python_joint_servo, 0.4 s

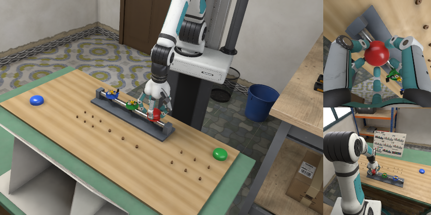R joints 1 15 125 0 39 104, 481 -7 101, 0 0 -100, -25 -97 0, 61, tips 0 -38 146, 37 -12 147, 22 31 146, -23 31 147, -36 -12 146. Torso joints 602. Base. Camera 1397 268 812, -78 -21 -58, -34 93 12
arm.servo_j([0.016, 0.267, 2.180, -0.004, 0.689, 1.816])
arm.gripper.move(0.061)
arm.move_thumb(0.000, -0.038, 0.146)
arm.move_index(0.037, -0.012, 0.147)
arm.move_middle(0.022, 0.031, 0.146)
arm.move_ring(-0.023, 0.031, 0.147)
arm.move_little(-0.036, -0.012, 0.146)
torso.move(0.602)
base.move(0.000, 0.000, 0.000)

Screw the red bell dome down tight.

arm.servo_j([0.017, 0.267, 2.180, -0.001, 0.690, 0.961])
arm.gripper.move(0.063)
arm.move_thumb(0.000, -0.039, 0.147)
arm.move_middle(0.023, 0.031, 0.146)
arm.move_ring(-0.023, 0.031, 0.146)
arm.move_little(-0.037, -0.012, 0.146)
